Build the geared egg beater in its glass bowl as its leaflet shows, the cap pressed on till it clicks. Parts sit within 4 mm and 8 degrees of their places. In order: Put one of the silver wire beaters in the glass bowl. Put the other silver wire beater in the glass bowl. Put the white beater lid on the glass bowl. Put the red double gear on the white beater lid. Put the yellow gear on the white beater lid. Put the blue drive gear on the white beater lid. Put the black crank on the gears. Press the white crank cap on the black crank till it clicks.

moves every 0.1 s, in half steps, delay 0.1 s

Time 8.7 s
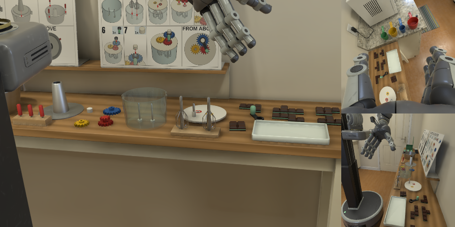C522 R543548499572568488454534418152t500408676i530590678m500590678r470590678e446422471

hold
Ri500503499r500503499
Ri500513494r500513494
Ri500520490r500520490
Ri500528483r500528483
Ri500522485r500522485
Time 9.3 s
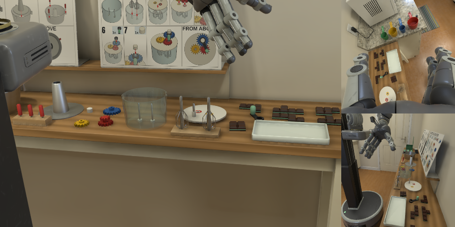C522 R543548499572568488454534418152t500408676i530606671m500590678r470606671e446422471

Ri500512491r500512491
Ri500506495r500506495
Ri500503497r500503497
Rt500501500m500499500
R496506504497492500500t500509500i500502498m500491500r500502498
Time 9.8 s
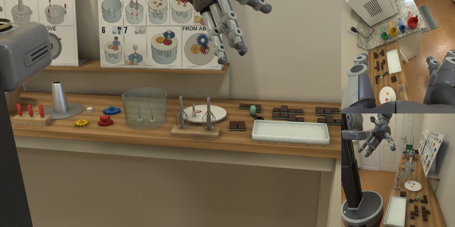C522 R543548499572568488454534418152t500407676i530622659m500590678r470622659e446422471

R490516510491478503500t500512500m500488500
R483526517489466505500t500511499m500489499
R478532523484456507500t500509499m500490499
R475536526483448508500t500508500m500489500
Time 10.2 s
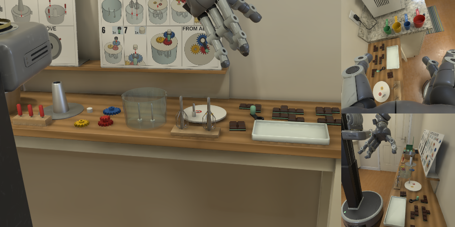C522 R540552502572569497471527408134t500420676i530622660m500577678r470622660e446422471

R475538529483446508500t500507500m500488500
R475538526483448508500t500507500m500488500
R475538526483448508500t500507500m500488500
R475538529483446508500t500507500m500488500e536508477
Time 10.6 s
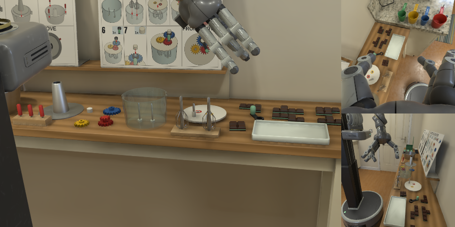C522 R535561508565574515509512401111t500428676i530622660m500563678r470622660e449423471

R477538528483446508500t500508500m500488500e549512464
R478536526483448508500t500509500m500488500e553514457
R478536529483448508500t500509500m500488500e555518459
R478536532483446508500t500510499m500488500e553522463
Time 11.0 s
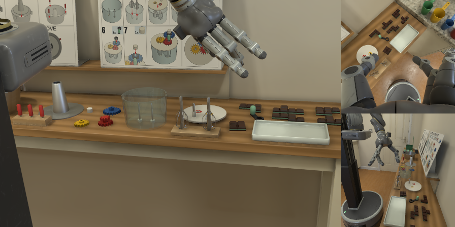C522 R529570515552581527547499412089t500436676i530622660m500548678r470622660e458426465

R479536531484446510500t500510500m500488500e549524473
R478536529484448510500t500510500m500488500e540524487
R477536531483448508500t500509500m500488500e531526504
R478536532483448508500t500511500m500489500
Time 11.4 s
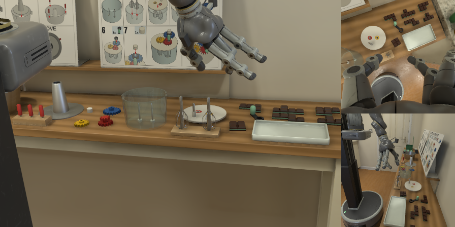C522 R523578522534588533579493439064t500447676i530622660m500534678r470622660e468431461

R478536532483448508500t500512500m500495500
R482542525486458505500t500512500m500496500
R488548517490472504500t500512500
R494538508494484503500t500512500m500498500
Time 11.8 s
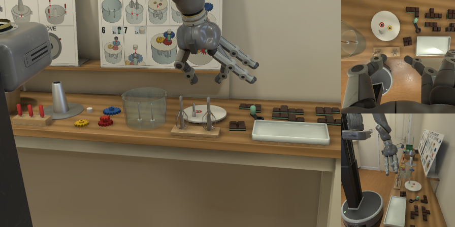C522 R519588528518593532595491471043t500459676i530622660m500526678r470622660e472437468

Rt500512500
Rt500507498i500501499m500488496r500501499
Rt500504500i500503497m500499500r500503497
Rt500507498i500502498m500492498r500502498
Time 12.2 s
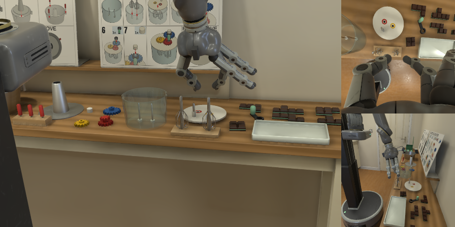C522 R518591528516594531597492476025t500471675i530621660m500520676r470621660e474440471

R501514504t500502501i500504497m500506502r500504497
R503532506501502501500i500505496r500505496
R504540507t500499501i500503497r500503497
R505540509
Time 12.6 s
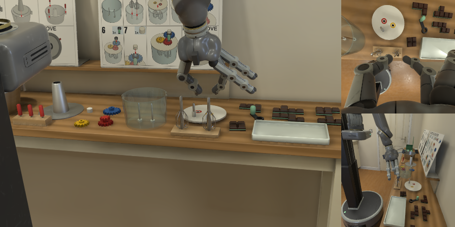C522 R519596529515594531596493475026t500473676i530625657m500523678r470625657e476443471

R501534507i500501499r500501499
R501524504
R501512501
R500504500
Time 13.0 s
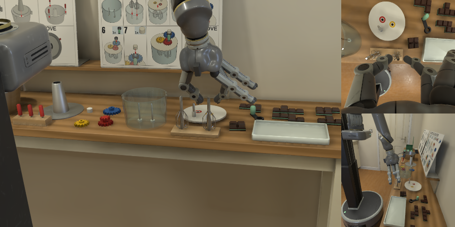C522 R519602531515594531596493475028t500473676i530623658m500525678r470623659e481449473

Ri500502498
hold
Rt500501500i500501499m500499500r500501499
Rt500505500m500495500
hold
Rt500505500m500495500
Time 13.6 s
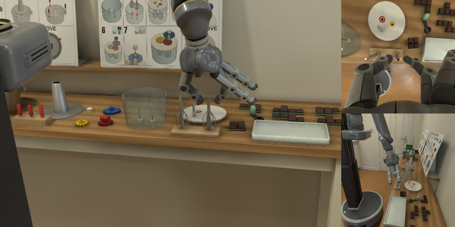C522 R519602531516594531596493475026t500474676i530623659m500523678r470623659e481450473

Rt500505500m500495500
Rt500505500m500495500
Rt500505500m500495500
Rt500505500m500495500
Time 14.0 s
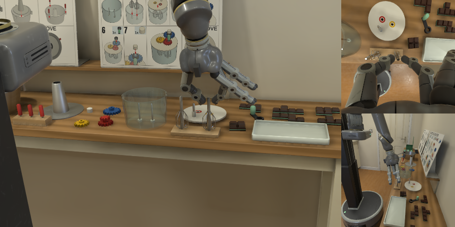C522 R519602531516594531596493475013t500480676i530623659m500517678r470623659e481450473

Rt500505500m500495500
Rt500505500m500495500
Rt500501499m500498499
Rt500511495i500499500m500481491r500499500
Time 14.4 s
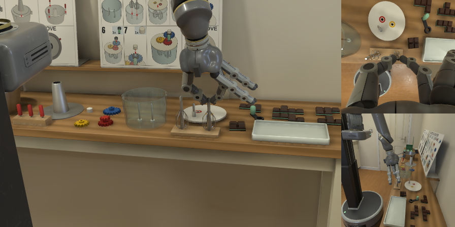C522 R519602531516594532596493475005t500485676i530623659m500513679r470623659e481450473

Rt500521489i500496503m500467481r500496503
Rt500528485i500493506m500459474r500493506
Rt500527485i500494505m500461475r500494505
Ri500495504m500460475r500495504
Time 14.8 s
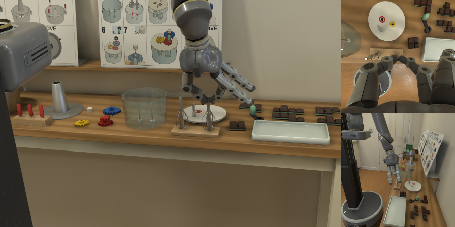C522 R519602531515594531596493475001t500486675i530615665m500511677r470615665e481450473

Ri500495503r500495503
Ri500496503
hold
hold
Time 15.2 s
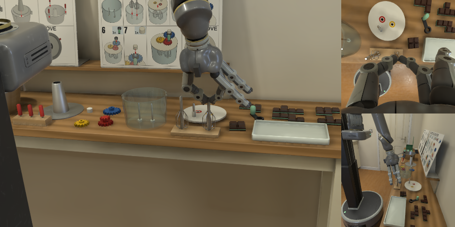C522 R519602531516594531596493475001t500487675i530607671m500511677r470606672e481450473

R500484500t500526486i500501499r500504497
R500458500
R488446514
R469448535
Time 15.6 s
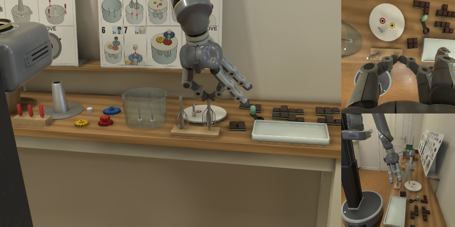C522 R519598531516594532596493475001t500487675i530605672m500511677r470602674e479446472

R458452551
R452454554500496500500
R445454550499488499500
R438454545499480499500
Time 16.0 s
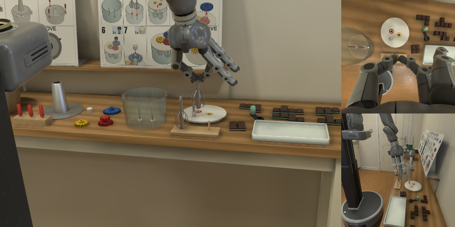C522 R511587540515593532597493476001t500487675i530603673m500511677r470602674e467438479

R430458542500472500500
R420464538500468500500
R419480530500472500500
R419500525500484500500
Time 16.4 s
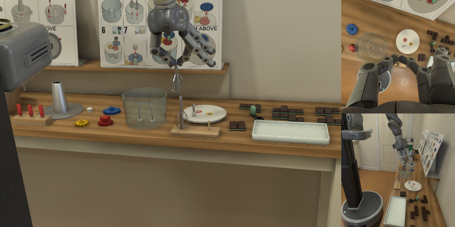C522 R495578550510593534600491495001t500487675i530603673m500511677r470602674e456432480

R426514521500492500500
R440520515
R462516509
hold
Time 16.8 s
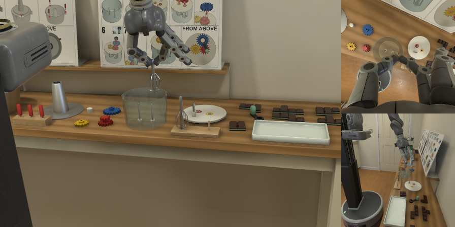C522 R479580555507593535600491503001t500487675i530603673m500511677r470602674e451431484

R497500500
hold
hold
R501510499500502500500
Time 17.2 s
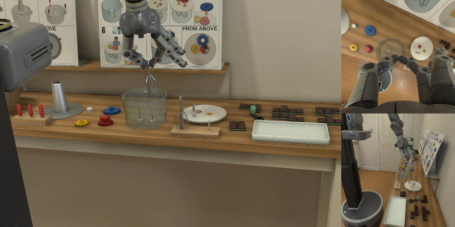C522 R477581555507593535600491503001t500487675i530603673m500511677r470602674e450431485

R501524499500506500500
R500532500500506500500
R500530500
R499524499
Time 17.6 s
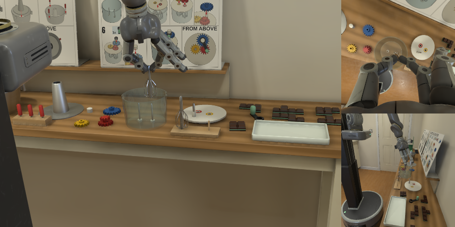C522 R477585555508594534600491500001t500487675i530603673m500511677r470602674e452434487

R499520499
R500522500
R500528500
R500532500
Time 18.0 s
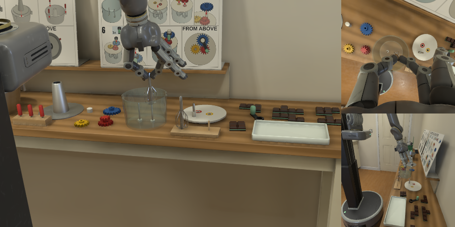C522 R477591555508594534600491500001t500487675i530603673m500511677r470602674e457439490

R500536500
R500536500501500499500
R500534500
R499526499
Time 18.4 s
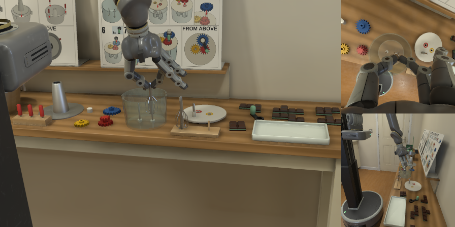C522 R477599555509593535600491500001t500487675i530603673m500511677r470602674e463445492

R499518499
R500510500
hold
hold
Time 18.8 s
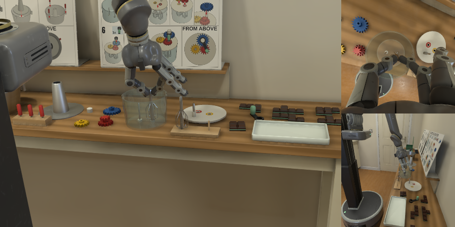C522 R477603555509593535600491500001t500487675i530603673m500511677r470602674e464447493

Rt500525487i500506496m500461476r500506497
Rt500512495i500502499m500480491r500503498
Rt500499500i500501500m500499500r500499500
Rt500498500i500499500m500501500r500496502
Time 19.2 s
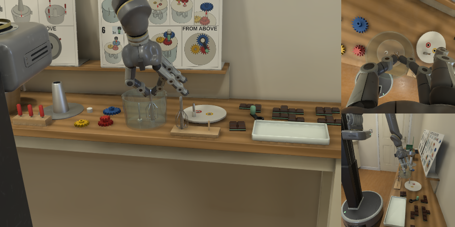C522 R477603555509593535600491500001t500487675i530604673m500511678r470605672e464447493

Rt500497500m500502500r500499501
R500502500t500497499i500498501m500503499
Rt500495500i500505497m500505500r500507496
Rt500495500i500514491m500505500r500511493
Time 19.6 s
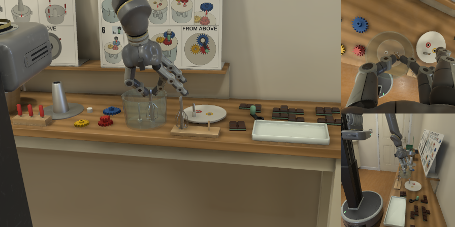C522 R477603555509593535600491500007t500483675i530603673m500514678r470603673e464447493

Rt500497501i500515490r500515489
Ri500512491r500510492
Ri500507494
Ri500505496r500505496
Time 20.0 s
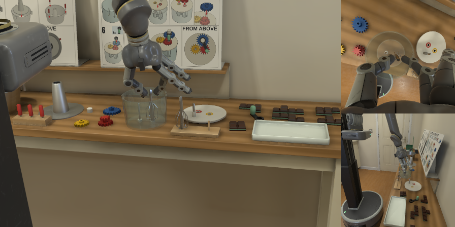C522 R477603555509593535600491500016t500479676i530617664m500519678r470614666e464447493

Ri500508493r500506495
Ri500508493
Ri500505496r500505496
Rt500499500i500503497m500501500r500504497
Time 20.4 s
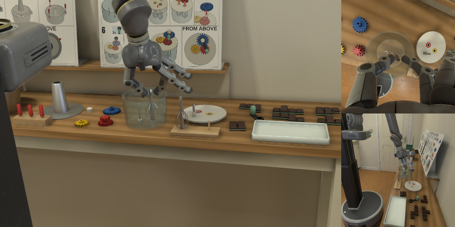C522 R477603555509593535600491500016t500479676i530622660m500519678r470615665e464447493

R500482500t500494500m500506500r500505496
R499456499r500505496
R510442488500504500500r500505495
R528442471499510501500r500505495
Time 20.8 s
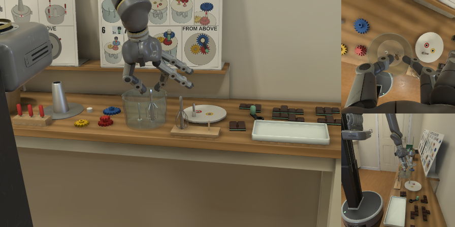C522 R477597554509593535600491499026t500475676i530625657m500524678r470620661e460441489

R548456455499516501500r500505496
R562476441499520501500r500503497
R568486435500522503500r500505496
R568490435500522503500r500502498
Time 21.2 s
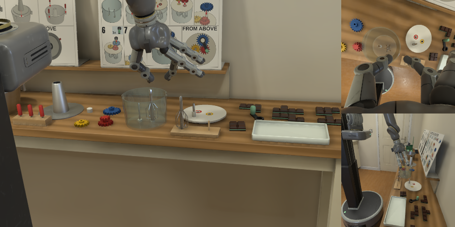C522 R489588543513594533599491486028t500473676i530625657m500525678r470623659e461435480

R555502448499518501500
R532522467499510501500
R513526488500504500500
R506512497
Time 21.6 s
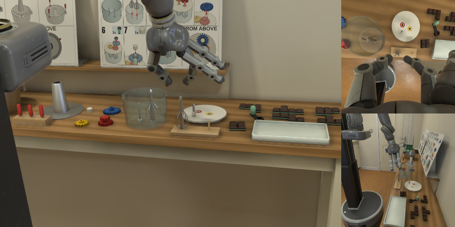C522 R498590534515594531597493476028t500473676i530625657m500525678r470625657e466436475

hold
hold
R499504501
R501520504
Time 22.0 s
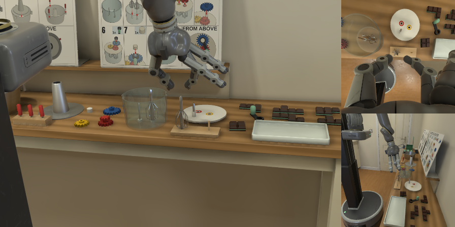C522 R499591533515594531597493475028t500473676i530625657m500525678r470625657e468437475

R503536509499500499500
R503542509
R501540507
R503530506
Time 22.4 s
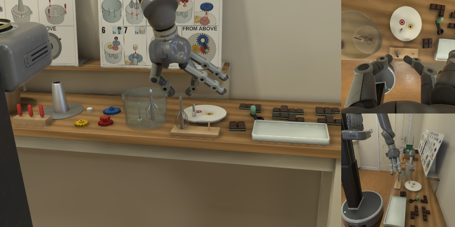C522 R499598535516594531597492475028t500473676i530625657m500525678r470625657e471442478

R503518503
R501508501
hold
hold
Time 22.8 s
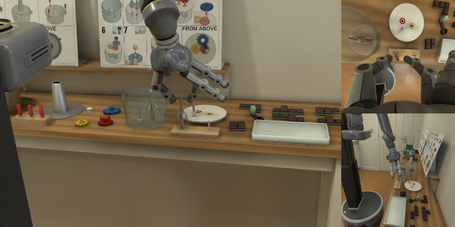C522 R500603536516594531597492475028t500473676i530625657m500525678r470625657e474446480

Rt500504500m500496500
Rt500505500m500495500
Rt500505500
Rt500505500m500495500
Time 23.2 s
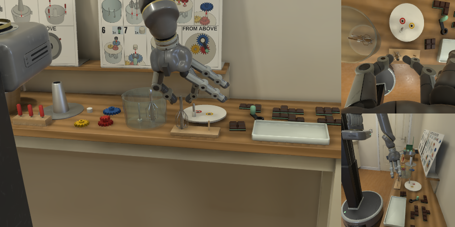C522 R500603536516594531597492475021t500477676i530625657m500521678r470625657e474446480

Rt500505500m500495500
Rt500505500m500495500
Rt500505500m500495500
Rt500505500m500495500
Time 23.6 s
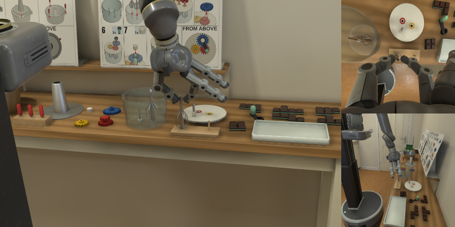C522 R500603536516594531597492475011t500482676i530625657m500516678r470625657e474446480

Rt500505500m500495500
Rt500505500m500495500
Rt500509496i500497503m500485493r500497502
Rt500519490i500493506m500470483r500493506
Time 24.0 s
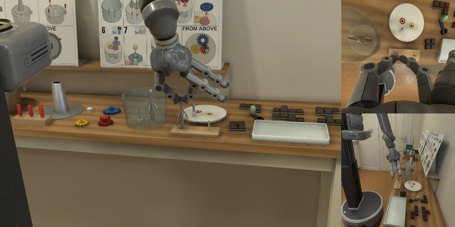C522 R500602536516594531597492475004t500486676i530625657m500513679r470624657e474446480

Rt500527484i500493506m500459472r500493506
Ri500492506m500460474r500492506
Rt500526485i500492506m500459474r500492506
Rt500526486i500492506r500492506
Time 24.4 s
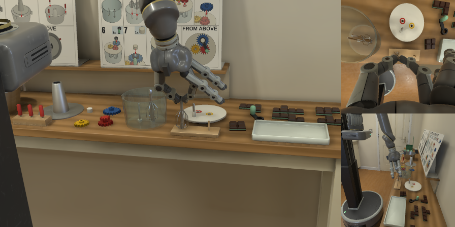C522 R500603536516594531597492475001t500488675i530616664m500511677r470616664e474446480

Ri500492505r500492505
R500496500i500492505r500492505
R500474500i500492505r500492505
R499448501500502500500i500492505r500492505
